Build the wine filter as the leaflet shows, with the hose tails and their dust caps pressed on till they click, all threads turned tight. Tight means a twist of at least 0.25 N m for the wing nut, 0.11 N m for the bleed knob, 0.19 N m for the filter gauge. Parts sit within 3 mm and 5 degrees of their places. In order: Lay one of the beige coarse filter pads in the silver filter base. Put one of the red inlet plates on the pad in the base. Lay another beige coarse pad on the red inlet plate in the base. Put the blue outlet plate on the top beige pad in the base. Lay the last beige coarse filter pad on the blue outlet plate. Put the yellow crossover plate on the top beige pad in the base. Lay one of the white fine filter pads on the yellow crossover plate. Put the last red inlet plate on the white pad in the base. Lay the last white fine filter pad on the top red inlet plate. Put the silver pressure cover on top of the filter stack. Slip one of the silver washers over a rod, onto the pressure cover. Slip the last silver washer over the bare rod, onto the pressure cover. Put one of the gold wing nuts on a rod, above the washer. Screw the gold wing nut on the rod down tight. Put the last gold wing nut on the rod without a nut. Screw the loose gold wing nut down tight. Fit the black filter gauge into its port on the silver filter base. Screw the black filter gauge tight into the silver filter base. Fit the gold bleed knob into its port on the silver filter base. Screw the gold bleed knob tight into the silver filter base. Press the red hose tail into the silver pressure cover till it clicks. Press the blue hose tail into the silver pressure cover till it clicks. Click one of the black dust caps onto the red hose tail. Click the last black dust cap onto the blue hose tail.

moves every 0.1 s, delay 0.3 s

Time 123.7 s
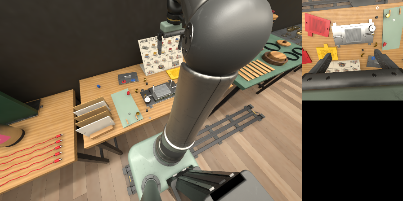C556 R528573379500600500409500458110e529516288

hold
B500504500
B500514500
B500528500
B500542500
B500551500
B500557500
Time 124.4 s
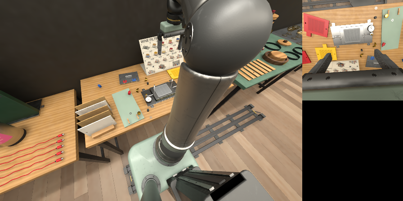C556 R528573379500600500409500458110e530516289

B500559500
B500557500
B500552500
B501544500
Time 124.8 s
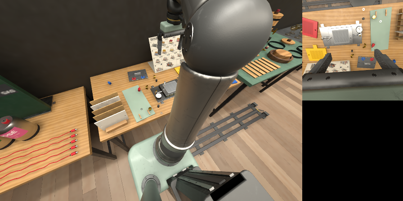C556 R528573379500600500409500458110e532516290

B501533500
B499519500
hold
hold
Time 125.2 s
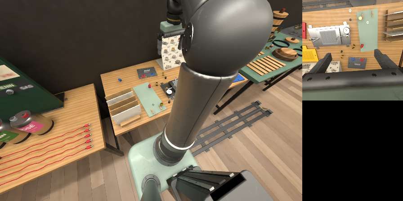C556 R528572379500600500409500458110e531516289

hold
hold
hold
hold
